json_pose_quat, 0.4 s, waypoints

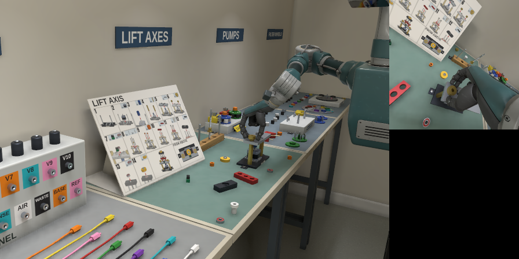R 434 -36 116, -1 0 -100, 99 -15 -1, 32, tips 15 23 124, 24 70 125, 6 70 125, -10 41 65, -22 40 59. Base. Camera -11 1234 504, 45 -85 -27, -87 -48 5
{"arm": {"position": [0.434, -0.036, 0.116], "rotation": [0.004, -0.758, -0.652, 0.004], "gripper": 0.032, "thumb": [0.015, 0.023, 0.124], "index": [0.024, 0.070, 0.125], "middle": [0.006, 0.070, 0.125], "ring": [-0.010, 0.041, 0.065], "little": [-0.022, 0.040, 0.059]}, "base": [0.000, 0.000, 0.000]}

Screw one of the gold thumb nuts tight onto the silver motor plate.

{"arm": {"position": [0.434, -0.036, 0.117], "rotation": [0.004, -0.717, -0.697, 0.004], "little": [-0.021, 0.039, 0.060]}}
